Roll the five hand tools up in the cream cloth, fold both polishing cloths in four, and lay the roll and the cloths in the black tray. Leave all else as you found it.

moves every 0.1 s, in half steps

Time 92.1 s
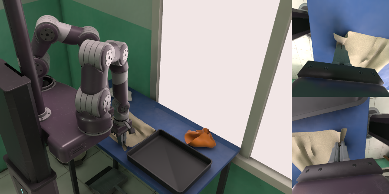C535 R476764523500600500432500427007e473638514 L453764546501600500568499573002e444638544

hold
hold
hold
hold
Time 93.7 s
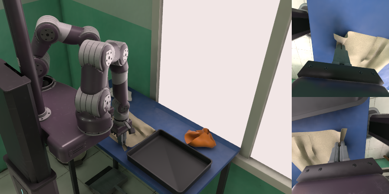C535 R476764523500600500432500427007e474638514 L453764546500600500568500573002e444638545

hold
hold
hold
hold
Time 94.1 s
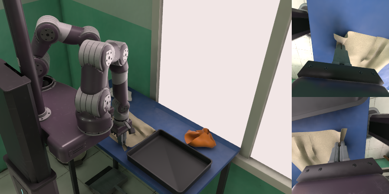C535 R476764523500600500432500427007e474638514 L453764546500600500568500573002e444638545

hold
hold
hold
hold
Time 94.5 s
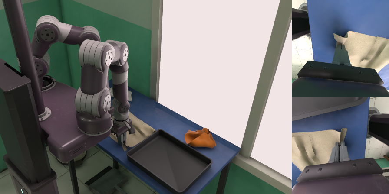C535 R476764523500600500432500427007e474638514 L453764546500600500568500573002e444638545

hold
hold
hold
hold
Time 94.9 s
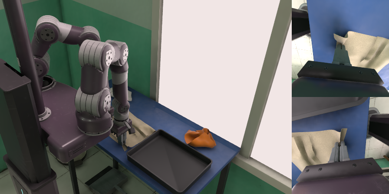C535 R476764523500600500432500427007e474638514 L453764546500600500568500573002e444638545

hold
hold
hold
hold
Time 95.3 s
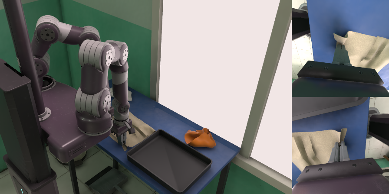C535 R476764523500600500432500427007e474638514 L453764546500600500568500573002e444638545

hold
hold
hold
R501502502
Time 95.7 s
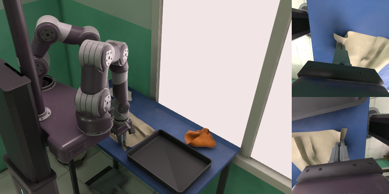C535 R476764523500600500432500427007e474638514 L453764546500600500568500573002e444638545

R501500502 L498502501
R502494503 L501496502e487498500
R504482505 L502486503
R508466507 L504470505e470476498
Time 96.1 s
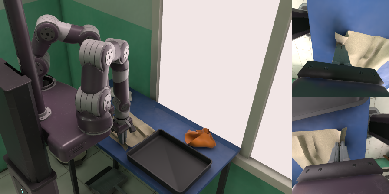C535 R477762524500600500432500427007e474636515 L454762547501600500568500573002e444637545

R510454510 L505456506
R511448514 L505444513e459458496
R515448516 L512446516
R518448519499500498500 L516450520
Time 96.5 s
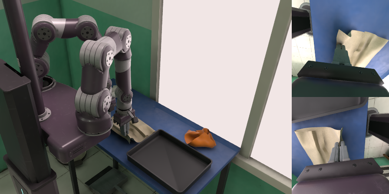C535 R480750527500600501432500427007e477626518 L456751549501600500568499573002e442627546

R524452524 L521450524
R527458527 L524456527
R526458530 L523460530
R526462530 L525464532e434492496
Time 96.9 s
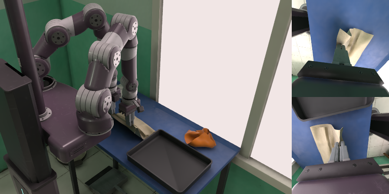C535 R486741533500600500432500427007e482615524 L462743555501600499568500573002e449616552

R529468531e517474505 L529468533e393518480
R531472534e507486487 L530468538e415522483
R534474537e505492483 L536468543e447524488
R538480536e501500489 L549466553e467526493
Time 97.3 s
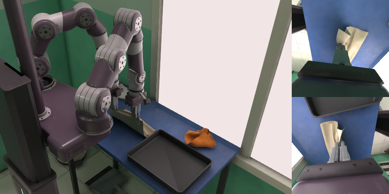C535 R493735541498600503431501427007e486610524 L465739559505600496568499573002e440616553

R537486534e499504496 L560464567e472530499
R528488526e494506499 L564462575e474532503
R518490516491500492495e491506502 L568460581e475532507
R507494509e487506505 Le475532507
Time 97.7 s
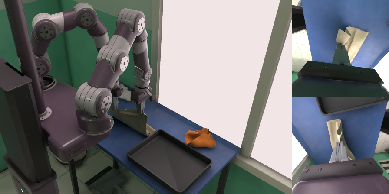C535 R498733546497600505432501427002e488610523 L465739559505600496568499573002e440616553

Re485506507 L573458580e475532507
Re485506507 Le475532507
Re487506505 L574458582e475532507
Re487506505 Le474532505
Re487506505 Le474532505
Re487506505 Le474532505
Re487506505 Le474532505
Re487506505 Le474532505
Re487506505 Le474532505
Re487506505 Le474532505
Re487506505 Le474532505
Re487506505 Le474532505
Re487506505 Le474532505
Re487506505 Le474532505
R499498498500500500500 L499498498500500500500
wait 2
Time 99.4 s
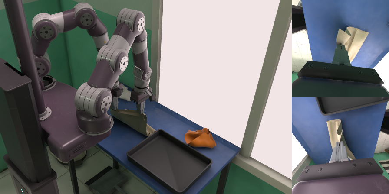C535 R498733546497600505432501427002e488610523 L465739559505600496568500573002e440616553

hold
hold
R500500500 L502498503499500498500
R501500502502500503500 L507494509
R502498503504500505500 L518490519496500495500
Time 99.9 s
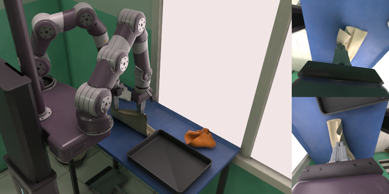C535 R498733546495600506432501427002e489611523 L466738560506600495569500573002e440616553

R504498505505500506500 L527488527495500494500
R505500506506500508500 L527486532492500493500
R506500508506500508500 L530486532492500493500
R509502511506500508500 L530490532494500492500
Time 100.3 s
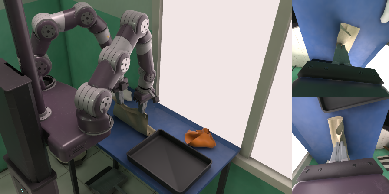C535 R499734547491599509432500427002e492612522 L472736567510599490569500573002e438617558

R514506515506500508500 L530494532495498494500
R518508519507500505500 L530500532496498495500
R524510524505500503500 L530506532496500495500
R527514527504500502500 L529512533498500494500
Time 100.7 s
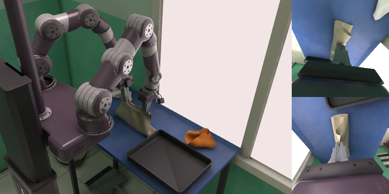C535 R504736553486598513432500427002e496615522 L480737575514598486568501573002e440621563

R528516529504500502500 L529514533499500496500
R526518530504500502500 L527518532498500497500
R525524529502500503500 L525524526498500497500
R521528524502500503500 L524528524499500496500
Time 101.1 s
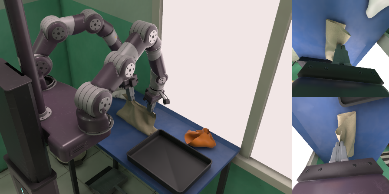C535 R510741559483597515432499427002e500623525 L486742581516598484569501573002e443628568

R520532520 L520532522
R518534516503502500500 L515534519500498497500
R514534515 L512534516
R509526511 L510526510499500498500
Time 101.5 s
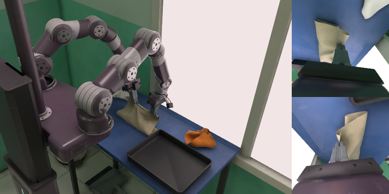C535 R514748563482597516431500427002e504631527 L490749585517597484568500573002e445636572

R505516506 L507514505
L501506502
R499500498
hold
